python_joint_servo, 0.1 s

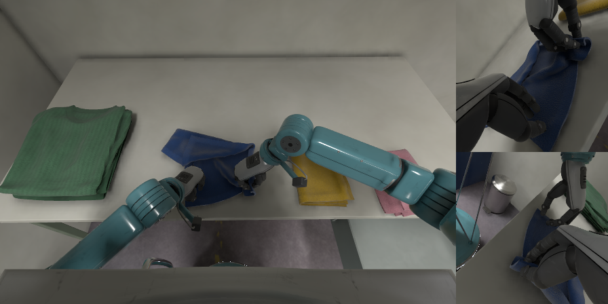R joints 46 31 -68 103 63 -68 -30, 369 -69 847, -1 -18 -98, 0 98 -18, 0, tips 18 41 123, 22 57 126, 4 55 125. L joints 4 24 -42 123 -2 -72 32, 353 91 834, 3 -1 -100, -95 32 -3, 17, tips 15 -31 124, 21 -63 125, 4 -63 125. Torso joints 363. Base. Head 0 57. Camera 119 0 1406, 54 0 -84, 0 -100 0
right.servo_j([0.807, 0.547, -1.184, 1.797, 1.094, -1.194, -0.518])
right.gripper.move(0.000)
right.move_thumb(0.018, 0.041, 0.123)
right.move_index(0.022, 0.057, 0.126)
right.move_middle(0.004, 0.055, 0.125)
left.servo_j([0.075, 0.424, -0.740, 2.149, -0.037, -1.250, 0.552])
left.gripper.move(0.017)
left.move_thumb(0.015, -0.031, 0.124)
left.move_index(0.021, -0.063, 0.125)
left.move_middle(0.004, -0.063, 0.125)
torso.move(0.363)
base.move(0.000, 0.000, 0.000)
head.move(0.000, 0.998)

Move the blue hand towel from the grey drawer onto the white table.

right.servo_j([0.807, 0.547, -1.184, 1.798, 1.093, -1.195, -0.517])
right.move_thumb(0.019, 0.068, 0.110)
right.move_index(0.020, 0.035, 0.115)
right.move_middle(0.005, 0.046, 0.120)
left.servo_j([0.034, 0.389, -0.733, 2.161, -0.139, -1.274, 0.613])
left.gripper.move(0.022)
left.move_thumb(0.015, -0.029, 0.124)
left.move_index(0.021, -0.066, 0.125)
left.move_middle(0.004, -0.066, 0.125)
